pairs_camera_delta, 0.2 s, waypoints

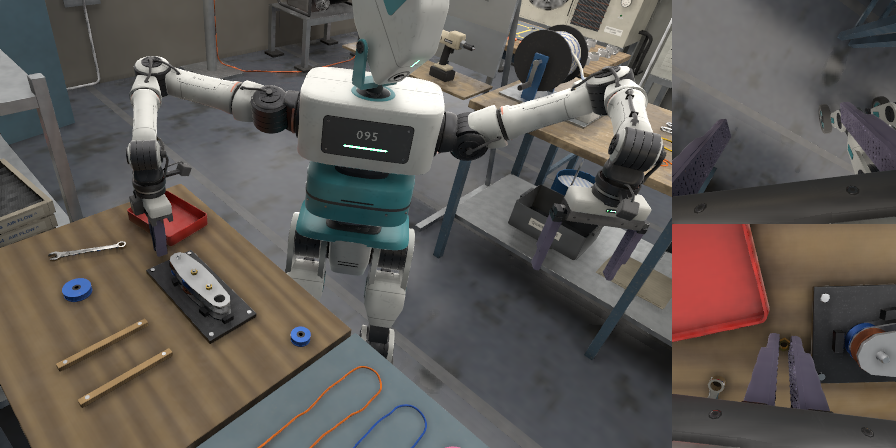R -427 58 1201, -9 79 61, 56 55 -63, 12. L 458 83 954, -9 79 61, -99 -14 3, 128. Base. Camera 845, 9 -79 -61

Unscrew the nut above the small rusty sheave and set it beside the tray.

R: position x=-3 y=+8 z=+7 rotation rx=-0.4 ry=+2.8 rz=+2.3 grip=-12 | L: position x=+0 y=+0 z=+0 | base forward=+0 left=+0 turn_left=+0.0
